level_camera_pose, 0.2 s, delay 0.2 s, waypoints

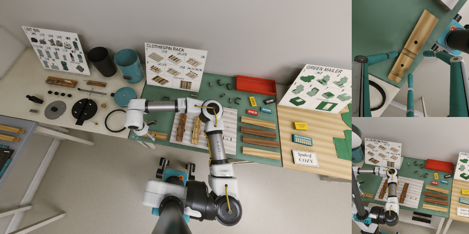R -192 857 204, 0 100 1, -14 1 -99, 75, tips 0 -44 199, 38 22 200, -38 22 200. Base. Camera 1723, 0 93 36, 100 0 0
R452714301500600501486501401075t500500500i500500500m500500500 B500500500

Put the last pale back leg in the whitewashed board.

R453722302500600500486500401076
